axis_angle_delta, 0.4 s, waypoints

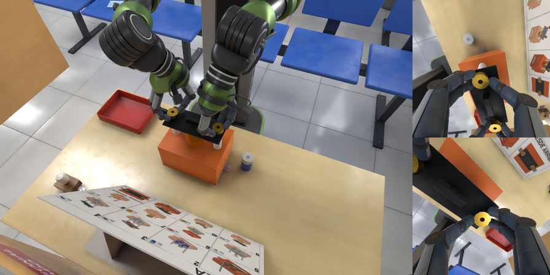R 500 -29 193, 3 -4 -100, 64 -77 5, 22, tips 0 -20 144, 12 20 146, -12 19 146. L 520 96 194, -5 3 -100, 88 -47 -6, 23, tips 0 21 145, 12 -18 146, -12 -20 147. Base. Camera 888 181 693, -54 -17 -82, -27 96 -2

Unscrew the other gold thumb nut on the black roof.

right position: 0.1 0.0 0.0; rotation: 0.00 0.00 -1.00 57.2; gripper: 2.6; thumb: 0.0 -0.2 0.0; index: 0.0 0.2 -0.1; middle: 0.0 0.2 -0.1
left position: -0.1 -0.1 -0.1; rotation: 0.00 0.01 -1.00 57.2; gripper: 2.9; thumb: 0.0 0.3 -0.1; index: 0.0 -0.3 0.0; middle: 0.0 -0.2 0.0
base: 0.0 0.0 0.0
